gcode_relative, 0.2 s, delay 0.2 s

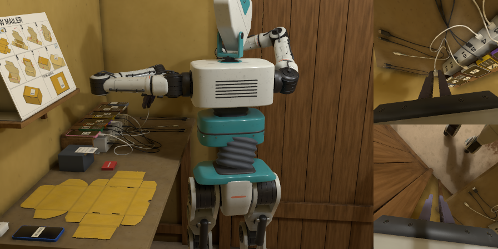R 511 -20 154, 17 8 -98, -44 90 0, 20. L 433 355 150, 60 27 -76, -42 91 -1, 15. Base. Camera -1630 354 703, 95 -9 -31, -10 -99 -2

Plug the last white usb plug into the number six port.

T2 G91 G1 X-15.2 Y20.9 Z-1.1 A0.0 B0.0 C15.1 S0.0
